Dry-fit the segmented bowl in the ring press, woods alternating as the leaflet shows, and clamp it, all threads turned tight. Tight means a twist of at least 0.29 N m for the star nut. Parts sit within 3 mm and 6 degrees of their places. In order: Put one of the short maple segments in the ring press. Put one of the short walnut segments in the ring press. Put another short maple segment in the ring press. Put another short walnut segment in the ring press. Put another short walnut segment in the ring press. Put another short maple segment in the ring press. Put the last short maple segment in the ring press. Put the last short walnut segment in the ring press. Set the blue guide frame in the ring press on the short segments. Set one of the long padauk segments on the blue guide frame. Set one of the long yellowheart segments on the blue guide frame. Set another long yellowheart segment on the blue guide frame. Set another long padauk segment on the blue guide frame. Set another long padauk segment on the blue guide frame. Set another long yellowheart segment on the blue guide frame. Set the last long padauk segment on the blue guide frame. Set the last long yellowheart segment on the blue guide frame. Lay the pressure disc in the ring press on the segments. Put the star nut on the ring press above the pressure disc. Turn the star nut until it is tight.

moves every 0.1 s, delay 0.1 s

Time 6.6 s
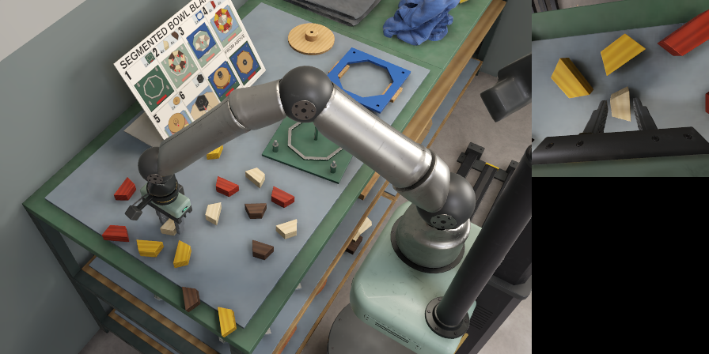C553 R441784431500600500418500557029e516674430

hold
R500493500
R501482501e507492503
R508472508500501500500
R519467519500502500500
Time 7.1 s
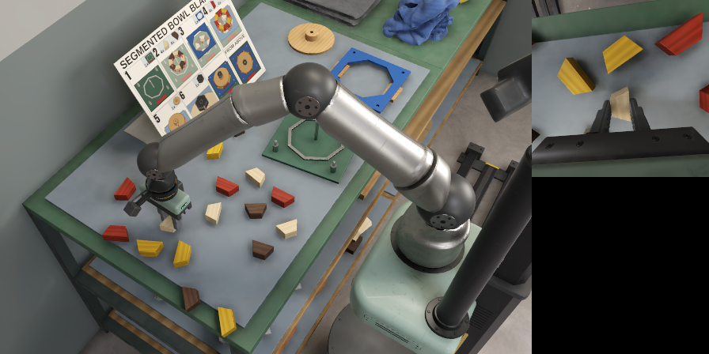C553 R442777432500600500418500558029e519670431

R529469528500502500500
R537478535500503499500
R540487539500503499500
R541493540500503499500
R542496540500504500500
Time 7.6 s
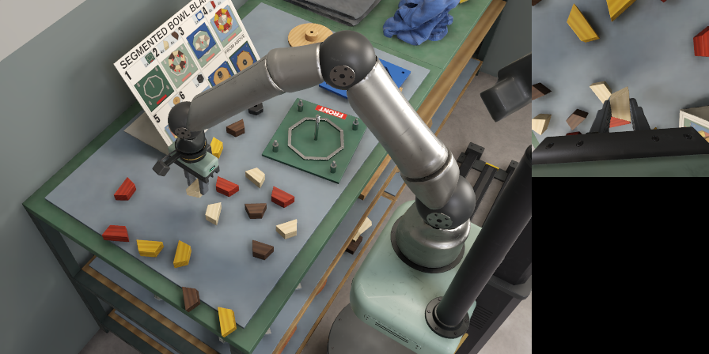C553 R462767451500600500421500562029e535657436

R542498540500504500500e527487514
R542499540500504499500
R542500540500504499500
R541500540500504500500
R542499541500504500500
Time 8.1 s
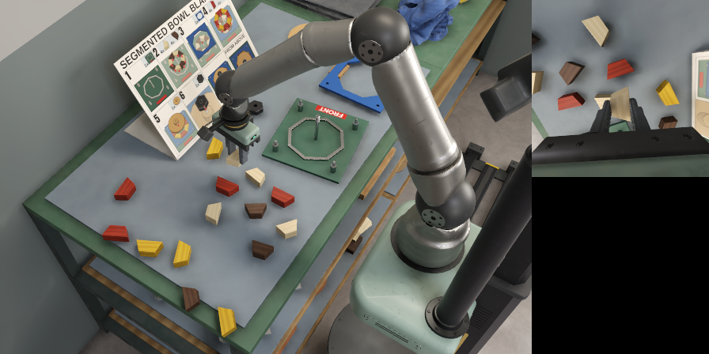C553 R482766471500600500426500567029e546652442

R542500541500503499500
R541500540500503499500
R542502540500504500500
R542503540500504500500
R541505539500503500500e516502517
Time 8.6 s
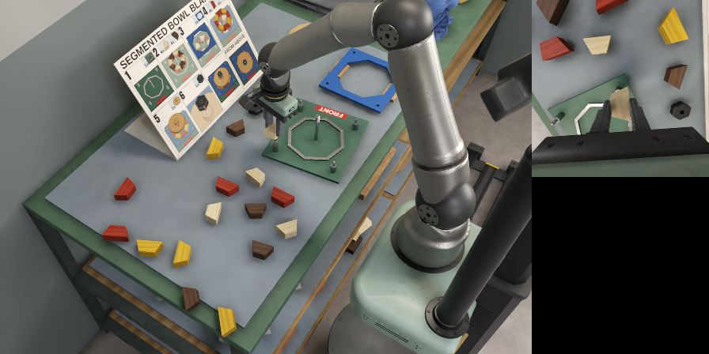C553 R505766493500600499431500572029e557650447

R539508538500502500500
R533511531500502500500
R521515520
R510513510
R503507504
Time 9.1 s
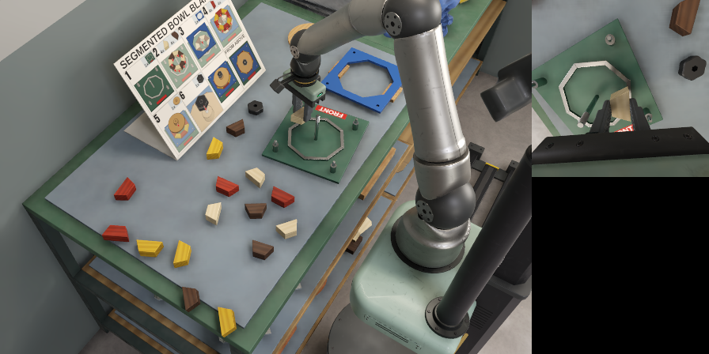C553 R522772509500600499433501574029e562652456

hold
hold
hold
R500502499
R500505499
R500509499
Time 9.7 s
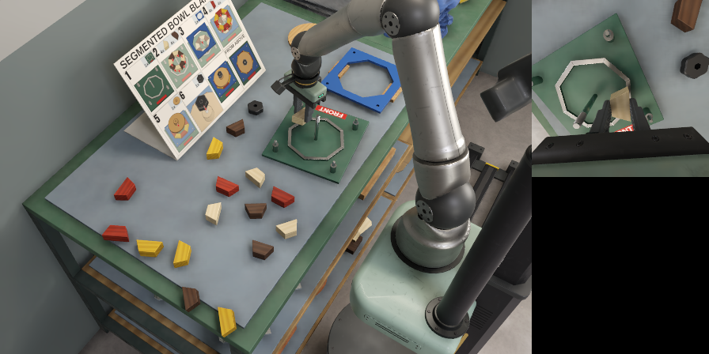C553 R522774510500600499433500574029e562653458

R500511499
R500511499
R501509499
R501506499
R501504499
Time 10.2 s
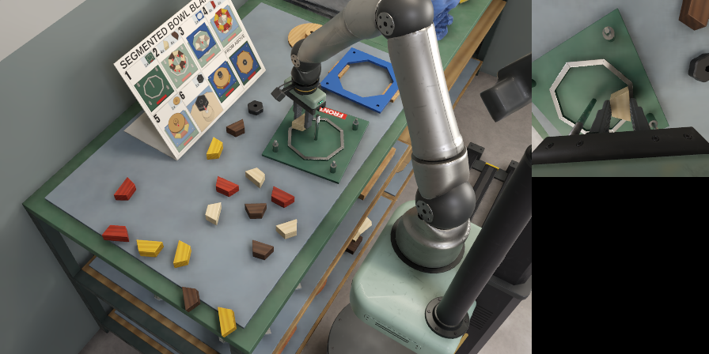C553 R522779509500600499433501574029e560655460

R501504500
R500505500
R499505500
R499503500
hold
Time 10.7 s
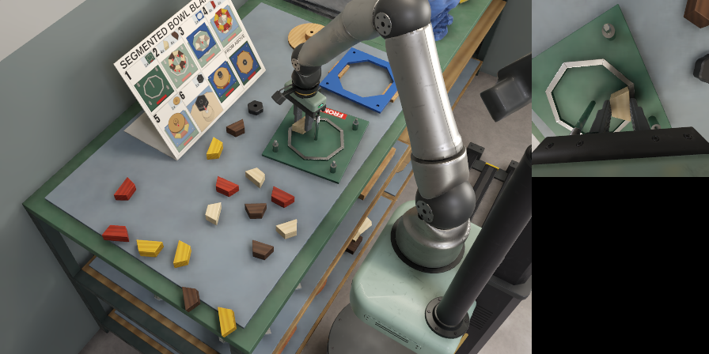C553 R522782509500600499433501574029e559656461

hold
R500500500500500500515
hold
hold
hold
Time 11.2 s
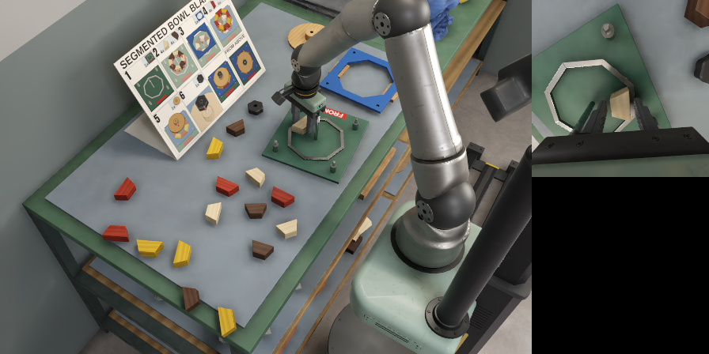C553 R522782509500600499433501574044e559656461

R500498500
R499487500
R494476500500501500500
R475476500500503500500
R454482501500505500500
R442493500500506500500
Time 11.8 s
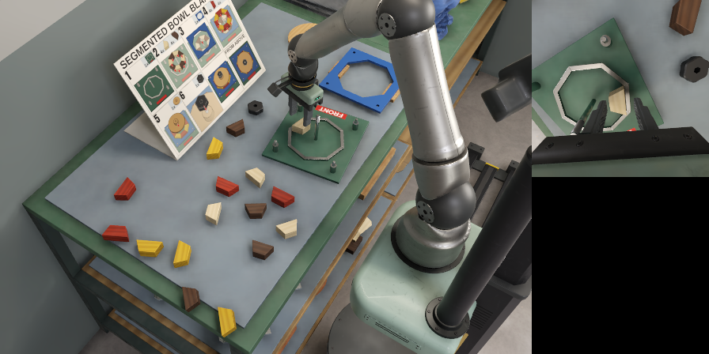C553 R517774509500600500435500576044e559654458

R438500500500507500500e469519507
R438505500500507500500e467524509
R442509500501506500500e466525507
R456513500501504500500
R472515500500503501500
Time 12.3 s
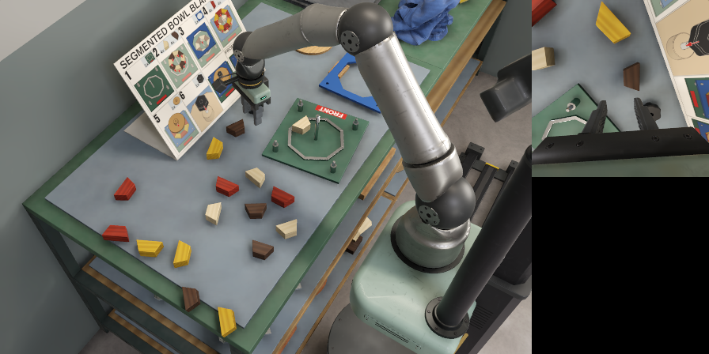C553 R482774509501600500445500584044e539667461

R488509501500501501500
hold
R500500500
hold
R500501500
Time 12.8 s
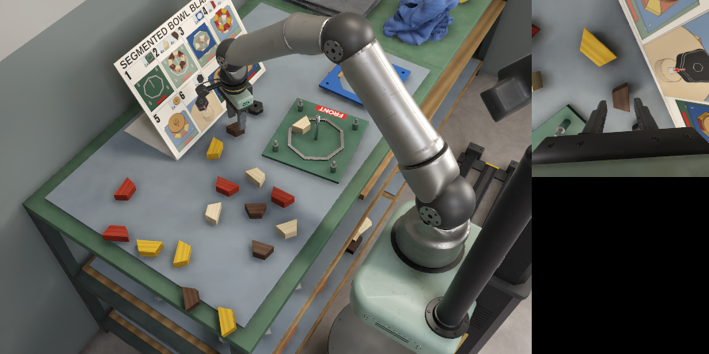C553 R477778509500600500446500584044e537669462

R501506500
R501511500
R501513501
R500512500
R500509500
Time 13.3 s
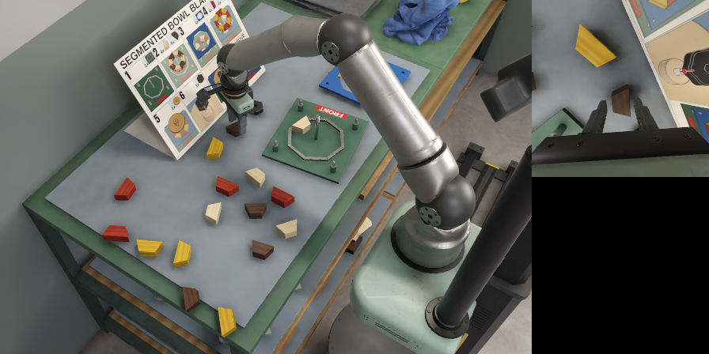C553 R478782509500600500446500584044e536671463

R500505500
R500502500
R500501500
hold
hold
R500500500500500500474
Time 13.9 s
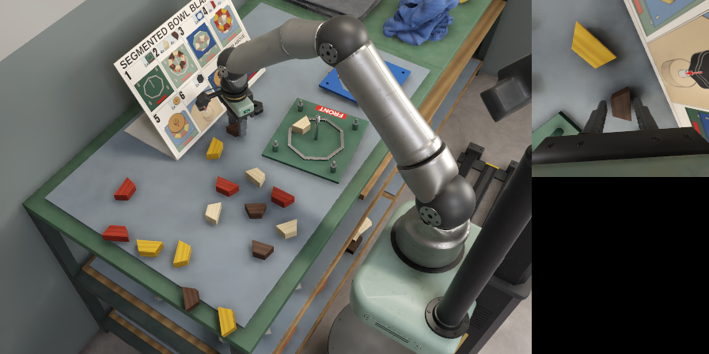C553 R478784509500600500446500584044e535672463

hold
hold
hold
R500498500
R500489500500498500500
R502478500500495500500
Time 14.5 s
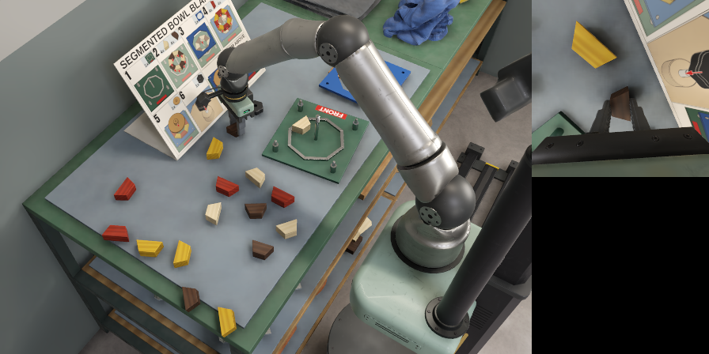C553 R478784509500600500446500584029e535672463

R511468498500487500500
R522463495500479500500
R535470492500473500500
R545482490500469499500
R550492489499467499500
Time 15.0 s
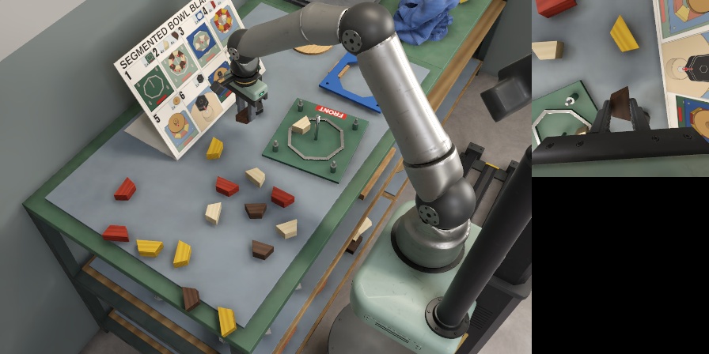C553 R487768507500600500424499564029e546661459

R551498488499468499500
R549505489500471499500
R544510490500475499500e527490497
R530515493499483499500e517497503
R516517497499491500500e504502506
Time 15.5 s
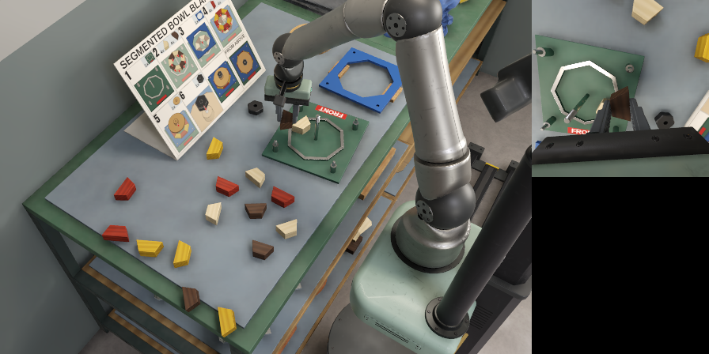C553 R515769501501600500401501510029e565651455

R505511498e499502504
hold
R500500500
hold
R500501500
R500502500
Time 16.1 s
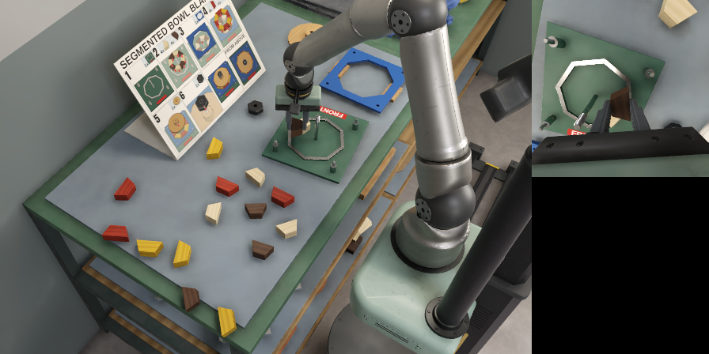C553 R518773500501600500400501505029e565651457

R500505500
R500509500
R500511499
R501510500
R502508500
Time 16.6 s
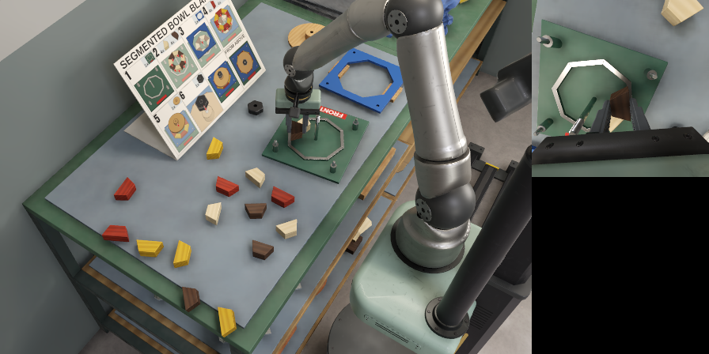C553 R518777500501600499400501505029e563653458

R502506500
R501505500
R500504501
R500505501
R500504501
